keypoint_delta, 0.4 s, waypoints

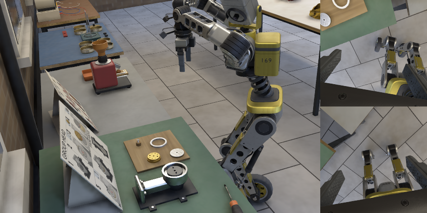R 59 578 1766, 0 100 0, 28 0 96, 110. L 54 555 1449, 0 100 0, 28 0 96, 110. Base. Camera 1709, -4 46 89, 100 10 0

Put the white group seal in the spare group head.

R500500500 L434607438447500479552500520 B500500500
